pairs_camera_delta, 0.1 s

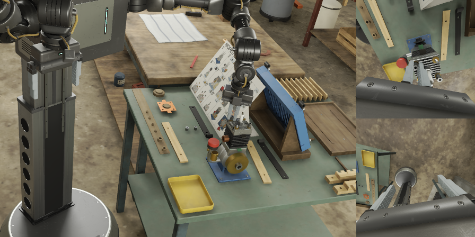R -310 -81 1258, -15 81 57, -71 32 -63, 110. L 206 -8 1897, -15 81 57, 97 22 -5, 12. Base. Camera 2086, 15 -81 -57

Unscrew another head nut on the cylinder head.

R: position x=+1 y=+0 z=+0 | L: position x=+0 y=+0 z=+0 rotation rx=+4.8 ry=-26.3 rz=-18.5 grip=-12 | base forward=+0 left=+0 turn_left=+0.0
